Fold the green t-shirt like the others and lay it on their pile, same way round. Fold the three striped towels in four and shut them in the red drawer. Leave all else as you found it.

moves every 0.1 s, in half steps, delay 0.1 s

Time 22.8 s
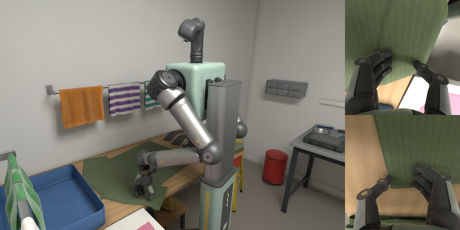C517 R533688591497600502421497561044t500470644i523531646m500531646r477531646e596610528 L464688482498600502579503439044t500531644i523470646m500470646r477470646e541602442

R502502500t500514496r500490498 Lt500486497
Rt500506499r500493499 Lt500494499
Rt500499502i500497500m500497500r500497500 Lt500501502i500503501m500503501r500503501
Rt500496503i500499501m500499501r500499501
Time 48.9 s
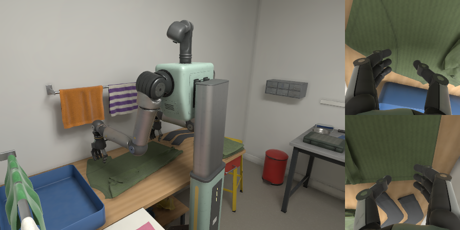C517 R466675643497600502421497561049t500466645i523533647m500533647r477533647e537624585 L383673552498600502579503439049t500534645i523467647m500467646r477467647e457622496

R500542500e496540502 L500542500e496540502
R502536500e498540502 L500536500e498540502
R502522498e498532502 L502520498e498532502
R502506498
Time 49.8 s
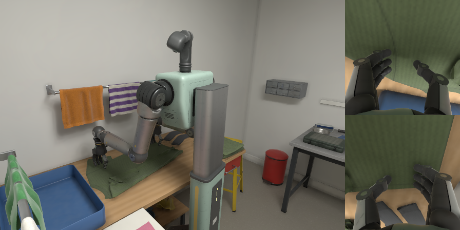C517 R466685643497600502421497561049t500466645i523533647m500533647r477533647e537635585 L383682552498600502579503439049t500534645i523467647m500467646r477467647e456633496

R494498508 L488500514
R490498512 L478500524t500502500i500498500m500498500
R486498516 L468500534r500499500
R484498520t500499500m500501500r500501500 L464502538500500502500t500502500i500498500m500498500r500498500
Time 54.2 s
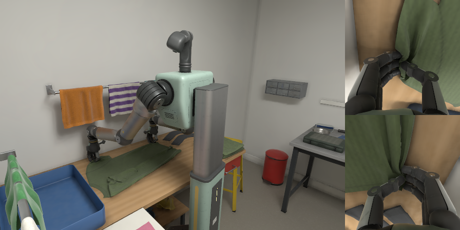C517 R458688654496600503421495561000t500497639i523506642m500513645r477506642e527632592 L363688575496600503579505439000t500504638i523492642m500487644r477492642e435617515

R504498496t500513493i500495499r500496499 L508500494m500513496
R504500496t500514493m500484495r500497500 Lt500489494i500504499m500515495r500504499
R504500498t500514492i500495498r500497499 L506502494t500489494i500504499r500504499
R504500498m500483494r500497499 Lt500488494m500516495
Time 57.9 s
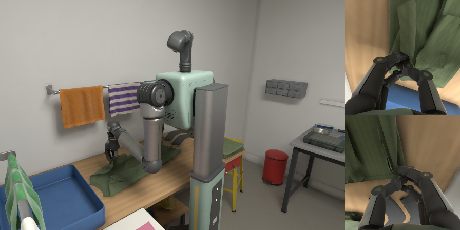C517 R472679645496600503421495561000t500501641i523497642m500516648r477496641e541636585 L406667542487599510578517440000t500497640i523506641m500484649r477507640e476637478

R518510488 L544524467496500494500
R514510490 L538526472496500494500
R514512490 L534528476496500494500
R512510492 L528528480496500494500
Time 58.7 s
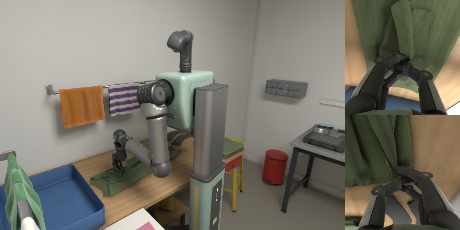C517 R477684641496600503421495561000t500501641i523497642m500516648r477495640e546637580 L420679531495600504579507439000t500497640i523505641m500484649r477507640e488636468

Rr500499500
Lt500484490r500501500
hold
Lt500484489m500526489
Lt500484489i500503499
Lr500501500
Lm500527489
R502500498
hold
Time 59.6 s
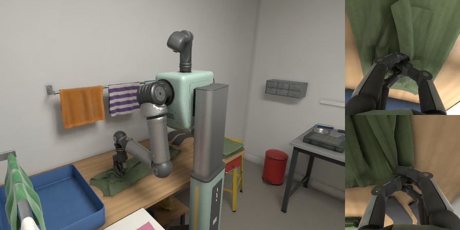C517 R478685641496600503421495561000t500501641i523497642m500516648r477495641e547637579 L421681531496600503579505439000t500497640i523506641m500484649r477508640e489636467

R502498498 Lt500483489
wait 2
R496490504 L492490506i500503498r500501499
R488482510 L480480514t500483488
R482478516498500500500 L472472520498500498500
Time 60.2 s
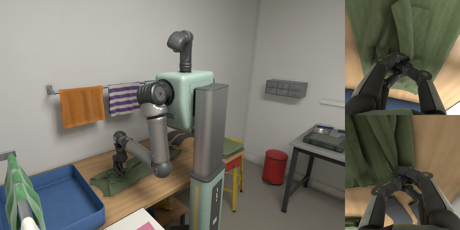C517 R477684641496600503421495561000t500501641i523497642m500516648r477495641e546637579 L421680531496600503579505439000t500496640i523506641m500484650r477509640e488636468

R478476518498500498500 L466470524i500503499
R474478520 L462468528
R474484522 L460466529
R472492524 L460468529502500502500
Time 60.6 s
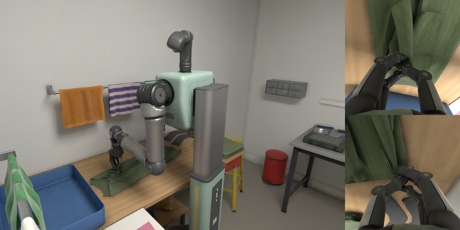C517 R472679645497600502421496561000t500501641i523497642m500516648r477495641e541636585 L413674537497600502579504439000t500496640i523506641m500484650r477509640e480637475

R470496524500500500500 L460470529502500504500m500528488
R470500524 L462472526502500504500i500503498
R472504522 L464476524502500504500
R476506518 L470482520504500504500
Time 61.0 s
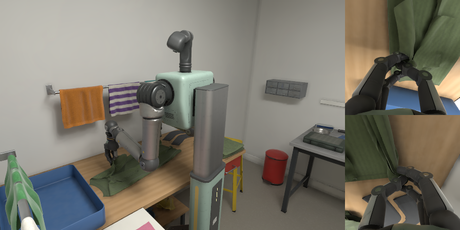C517 R466679651497600502421496561000t500501641i523497642m500516648r477495640e534634590 L404668544495600504579506439000t500496640i523507641m500484650r477509640e471637483

R482506514 L478486516
R496502504 L494496504
R510500494 L510510492498502500500
R518500488 L518518486498502498500
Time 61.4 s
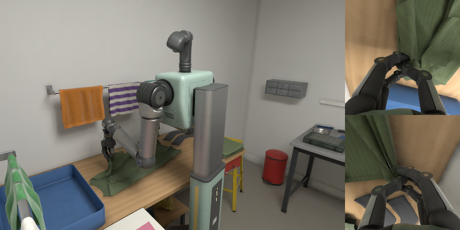C517 R462680654497600502421497561000t500501641i523497642m500516648r477495640e530633592 L400665547494600505579508439000t500496640i523507641m500484650r477509640e468636487

R522502486 L522522484498500498500
R522504486 L524526482498500496500
R520506484 L524530482498500496500
R520506484 L526532480
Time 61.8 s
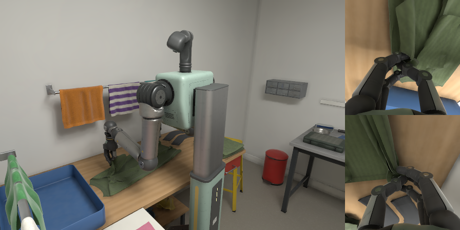C517 R466681651497600502421496561000t500501641i523497642m500516648r477495640e534634590 L404670544495600503579506439000t500496640i523507641m500484650r477509640e471637483

R520508484 L526532480498500498500
R520510486m500475490 L526530480
R516512488 L524528482
R514512490 L520526486
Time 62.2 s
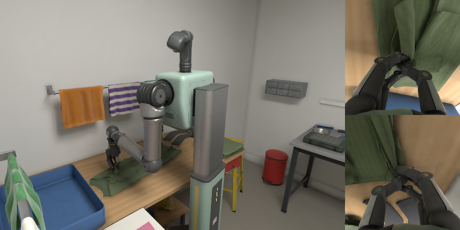C517 R470683648497600502421496561000t500501641i523497642m500516648r477495640e538635586 L409678540497600502579503439000t500496640i523507641m500484650r477509640e477637479

R510510492t500517488 L516520488
R506506496 L510510492
hold
hold
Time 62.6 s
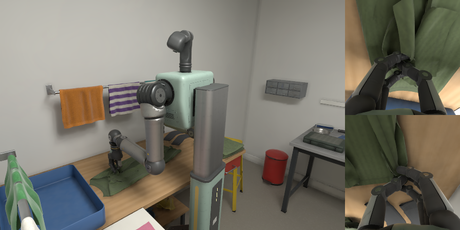C517 R472685646497600502421496561000t500501640i523497642m500516649r477495640e540636584 L412682537497600502579503439000t500496640i523507641m500484650r477509640e480637476

Rt500517489
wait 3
Rr500499500
R502498498498500498500t500516490i500497499m500476491r500499500 L502500498t500485489i500502499m500527489r500500501
R504498496498500496500t500506496i500503501m500483493r500506502 L504500498498500496500t500495496i500495502m500519492r500492503
R506498494496500496500t500495502i500509504m500489497r500512505 L506500496496500494500t500505502i500490504m500513495r500488505
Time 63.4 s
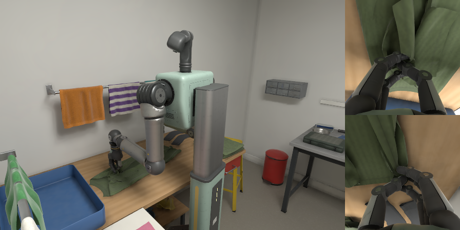C517 R472685646498600501421498561000t500501641i523497642m500516649r477494641e539636585 L413682537498600502579503439000t500497640i523507641m500484650r477509640e480637476

R506498494496500494500t500485504i500515504m500497497r500518505 L506500494496500494500t500515504i500484505m500506497r500482506
R506498494496500494500t500487504i500511504m500493497r500513505 L506500494496500494500t500513505i500488504m500510496r500489504
R506498492496500494500t500485504i500509502m500497497r500511503 L506498496496500494500t500516505i500489503m500507497r500490503
R506498492496500494500t500490503i500503501m500498499r500503501 L506498496496500494500t500511503i500496501m500506497r500495501
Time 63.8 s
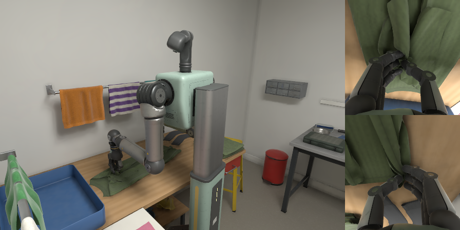C517 R473685645502600498421503561004t500490644i523510646m500511646r477510646e539636586 L414682536502600498579497439001t500508644i523493646m500489648r477494646e479637477

R506498494496500494500t500490501i500505500m500504500r500504500 L506500496496500494500t500512502i500495501m500500498r500493501
R506498494496500494500t500497500i500503500m500504501r500502500 L506500496496500494500t500503500i500498500m500498499r500497500
R506498494496500494500t500497500i500505500m500507501r500505500 L506500496496500494500t500502499i500495500m500493501r500495500
R510498490496500496500t500496499i500508500m500508500r500507500 L510498492496500496500t500503499i500493500m500491501r500493500
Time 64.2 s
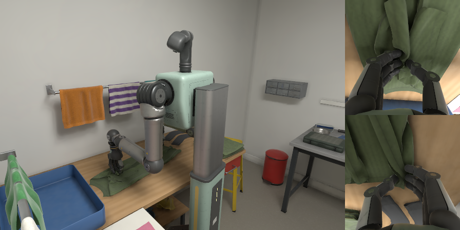C517 R474685644507600495421508561014t500481645i523514647m500514646r477514647e539635588 L415683536507600495579492439010t500517646i523488647m500490645r477488647e478637479

R520498482t500492500i500510500m500510500r500510500 L522498486t500507499i500490500m500489501r500490500
R532498476t500489500i500512500m500512500r500512500 L532498478t500510500i500489500m500488501r500489500
R540496471500500500500t500488500i500512500m500512500r500512500 L540498471t500512500i500488500m500487500r500488500
R544498469t500490500i500510500m500510500r500510500 L542498469t500512500i500488500m500486500r500488500
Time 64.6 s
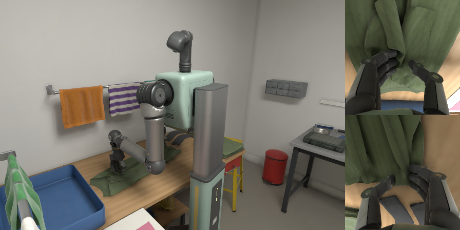C517 R479685640508599494421510561033t500474645i523525647m500525647r477525647e542636585 L420682532508599494579490439028t500524645i523478647m500478647r477478647e481637476

R544500467 L544498469t500509500
R542498467 L542498469m500493500
R540498467 L540498469m500498500
R534498468e538500482 L536498472
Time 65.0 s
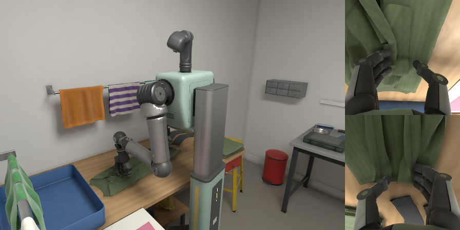C517 R488685632508599494421510561049t500466645i523533647m500533647r477533647e551637579 L429682525508600494579490439050t500533645i523468647m500466647r477468647e489636468

R524498472502500502500 L530496476m500501500
R516492476504500506500 L522492480502500502500
R512484478506500508500 L516486482504500506500
R510476478508500510500 L514476482506500510500
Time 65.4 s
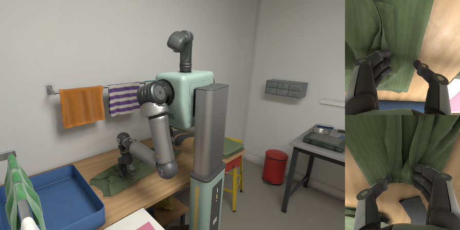C517 R493683627505600496421506561049t500466645i523533647m500533647r477533647e558637574 L434681520507600495579492439050t500534645i523467647m500466647r477467647e495634462

R508466480508500512500 L514468482508500510500
R506460482508500512500 L512462484508500508500
R502458482508500510500 L508458486506500508500
R502458484506500508500 L504456488504500508500
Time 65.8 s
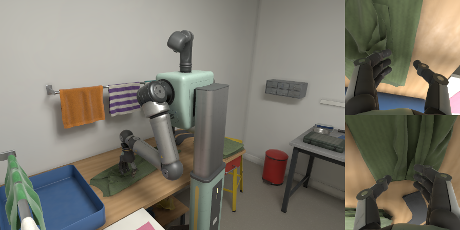C517 R494676622496600502421496561049t500466645i523533647m500533647r477533647e565636569 L437674517500600501579501439050t500534645i523467647m500467647r477467647e502631456

R502458486506500508500 L504458490504500508500
R500460488506500508500 L502462492504500506500
R498464490504500506500 L502466494504500504500e514496502
R498474492504500504500 L500472494504500504500
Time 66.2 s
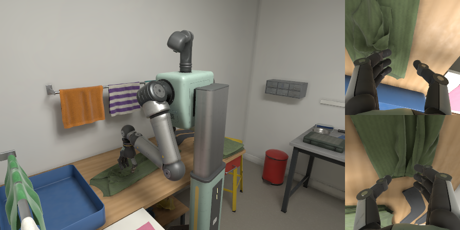C517 R493667620491599507422488561049t500466645i523533647m500533647r477533647e570635568 L437665515494600504579507439050t500534645i523467647m500467647r477467647e504629452

R500486496 L500486498
R502496498500500502500
hold
hold
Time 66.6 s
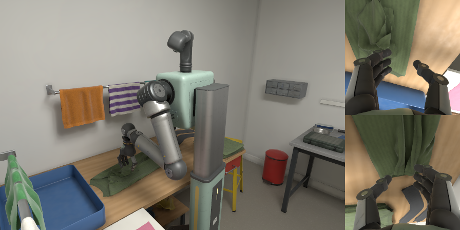C517 R493665619489599509422486561049t500466645i523533647m500533647r477533647e572634568 L437662515493600505579509439050t500534645i523467647m500467647r477467647e505628453

hold
L502498502 B500500501
L500498504500502500500 B499500503
L500500506 B499501505
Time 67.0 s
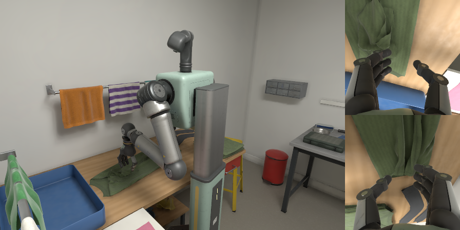C517 R493665619489599508422486561049t500466645i523533647m500533647r477533647e571634568 L437662515493600505579509439050t500534645i523467647m500467647r477467647e505628453

L500500510500502500500 B499501506
L500498512500504500500 B498501507
L498498514500504500500 B498501509
L498498516500504500500 B498501510
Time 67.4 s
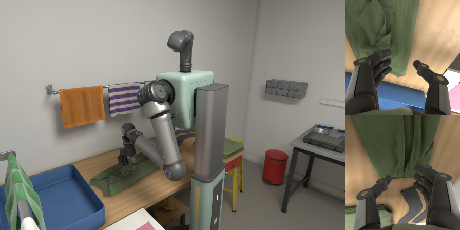C517 R491665618489599508421486559049t500466645i523533647m500533647r477533647e571634568 L437662515493600505579508439050t500534645i523467647m500467647r477467647e505629453

L498500520500504500500 B497501512
L498500522500506500500 B497502513
L498498524502506500500 B497502514
L498500526502506500500 B497502515
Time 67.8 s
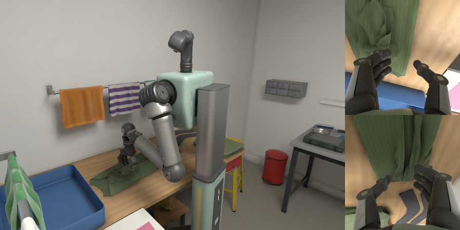C517 R488665615488599508418486556049t500466645i523533647m500533647r477533647e569634568 L437662515493600505579508439050t500534645i523467647m500467647r477467647e504631453

L498500528500506500500 B496502517
L498498530500508500500 B496502518
L496498532500508500500 B496502519
L498500532500508500500 B496502520
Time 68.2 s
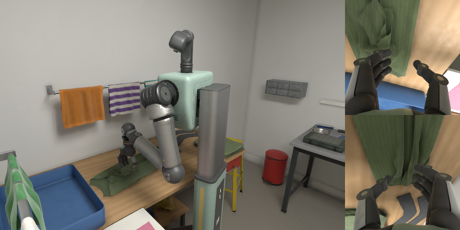C517 R483665611488599507416486552049t500466645i523533647m500533647r477533647e567634569 L437662515493600505579508439050t500534645i523467647m500467647r477467647e503633453

L498500536500508500500 B495503521
L496498538502508500500 B495503522
L496498536502510500500 B495503522
L496498538500510500500 B495503523
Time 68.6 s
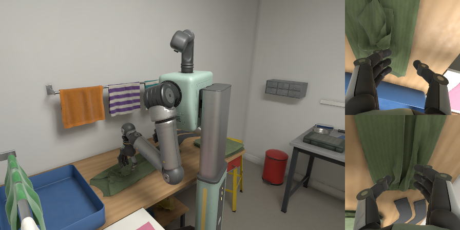C517 R478665606488599506412486546049t500466645i523533647m500533647r477533647e565634569 L436662515493600505579509439050t500534645i523467647m500467647r477467647e503635454

L499500540500510500500 B495503524
L497500540500508500500 B495502524
L497498540502508500500 B494502524
L499498540502510500500 B494503524
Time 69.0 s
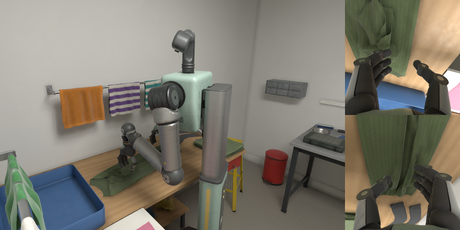C517 R473665600487599506409486540049t500466645i523533647m500533647r477533647e562634569 L436662515494600505579508439050t500534645i523467647m500467647r477467647e502636455

L499498540500510502500 B495503524
L497498540500510502500 B495503524
L495500540500510500500 B495503524
L497498540502510500500 B495503523
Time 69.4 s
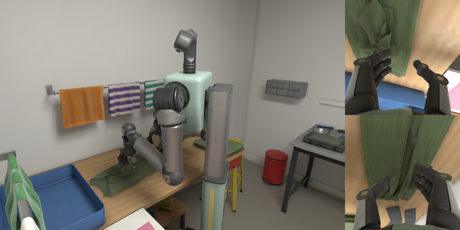C517 R468665593487599505407486533049t500466645i523533647m500533647r477533647e559634569 L437662515493600505579509439050t500534645i523467647m500467647r477467647e503637455

L497498540502510500500 B495503523
L499498540500510500500 B494503523
L498498536500508500500 B494503523
L498500536500508500500 B495502522
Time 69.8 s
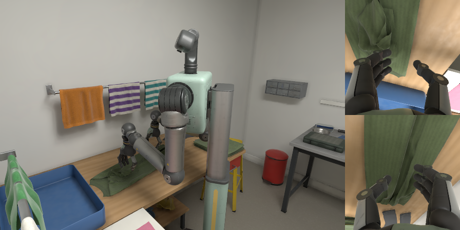C517 R464665586486599504404486526049t500466645i523533647m500533647r477533647e556634569 L437662515493600505578508438050t500534645i523467647m500467647r477467647e504637456

L496498534502508500500 B496502521
L496500536502508500500 B496502520
L496500532500508500500 B496503519
L498498530500508500500 B496502519
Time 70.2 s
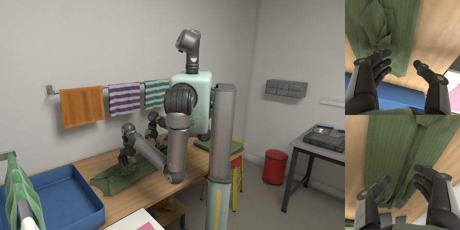C517 R460665580486599503403486520049t500466645i523533647m500533647r477533647e554634569 L437663515493600505579509439050t500534645i523467647m500467647r477467647e505637457

L498498528500506500500 B496502518
L498498526500506500500 B496502516
L500498524500506500500 B496502514
L498498522502506502500 B497502513
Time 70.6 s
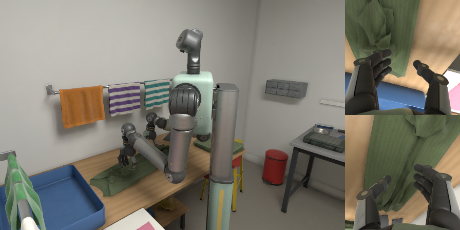C517 R458665574486599502402486515049t500466645i523533647m500533647r477533647e552634568 L437662515494600505579508439050t500534645i523467647m500467647r477467647e505636457

L498500520502506502500 B498502512
L500500516500504500500 B498501511
L500498514500504500500 B498501510
L500498514 B498501508
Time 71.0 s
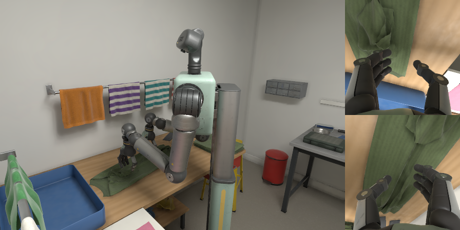C517 R456665570486599501402486511049t500466645i523533647m500533647r477533647e550634568 L437662515493600505579509439050t500534645i523467647m500467647r477467647e506635457

L500498510500502500500 B498501506
L500498506500502500500 B499500505
B499500504
L500500502
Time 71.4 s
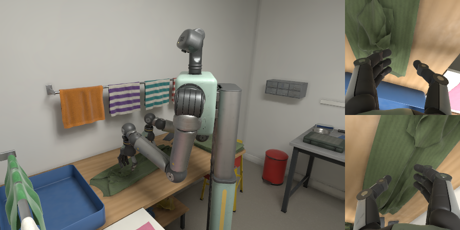C517 R456665569486599501401486509049t500466645i523533647m500533647r477533647e549634568 L437662515493600505579509439050t500534645i523467647m500467647r477467647e506635458

hold
hold
hold
R488498494500496500500 L498502494500506500500
R472498490500492500500t500499500 L496504492500514500500
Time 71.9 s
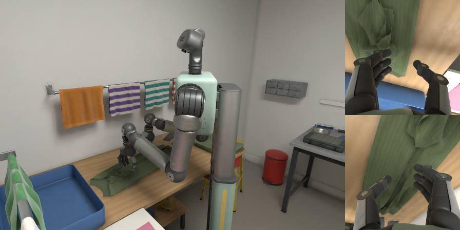C517 R455665568486599501401486509049t500466645i523533647m500533647r477533647e549634568 L437662515493600505579509439050t500534645i523467647m500467647r477467647e506635458

R464498488500492500500 L494504490498518500500
R460500489502490500500 L492506488498520500500t500501500i500499500r500499500
R456500487502488500500 L490506488500522500500
R452498483500486502500i500501500m500501500r500501500 L490506486500524500500e494500496
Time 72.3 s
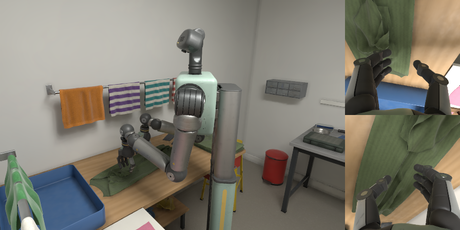C517 R448665567486599501401486503050t500465645i523533647m500533647r477533647e541636567 L435664513494600505570508429050t500534645i523467647m500467647r477467647e507635459

R450498481500486502500 L490508484498526500500
R446498477500486500500t500499500 L488510484498528500500
R446498475502486500500m500501500 L488508484498528500500
R444500475502484502500i500501500m500501500r500501500 L488508482498530500500e490500496
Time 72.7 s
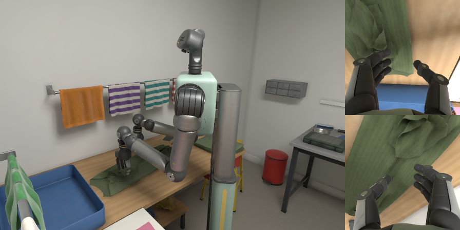C517 R436665563486599499401486492051t500465645i523534647m500534647r477533647e529637565 L432666510495600505555507417050t500535645i523467647m500467647r477467647e506635459

R444500473500482502500t500499500 L486510482498532500500
R444498467500482500500 L486510482498532500500t500501500i500499500m500499500r500499500
R444498465502482500500 L486510482498532500500
R446500465500482502500t500498500i500501500m500501500r500501500 L484510482498534500500e488498496
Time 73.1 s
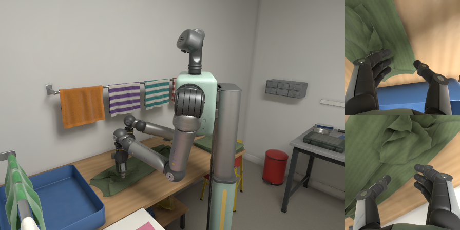C517 R423665557486599499403486479052t500464645i523534647m500534646r477534647e516636562 L429668507497600505534505406051t500535645i523467647m500466647r477467647e505635459

R448502463500482502500 L486510482498534500500
R449500461502482500500 L486510482498534500500t500501500r500499500
R453502459502484498500 L486510482498532500500
R455504459500486496500 L486510482496532500500e486498494
